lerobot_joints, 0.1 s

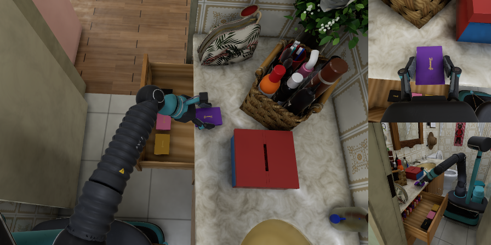R joints -73 18 83 -50 65 -98, 401 547 284, 76 10 -64, 13 -99 0, 62. Torso joints 89. Camera 300 218 1062, 3 36 -93, 100 3 4
{"j1.pos": -72.6, "j2.pos": 17.6, "j3.pos": 82.5, "j4.pos": -50.3, "j5.pos": 64.6, "j6.pos": -98.3, "grip.pos": 65, "t1.pos": 89.2}

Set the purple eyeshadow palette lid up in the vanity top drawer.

{"j1.pos": -73.1, "j2.pos": 17.2, "j3.pos": 81.0, "j4.pos": -49.7, "j5.pos": 66.3, "j6.pos": -99.6, "grip.pos": 53, "t1.pos": 89.2}
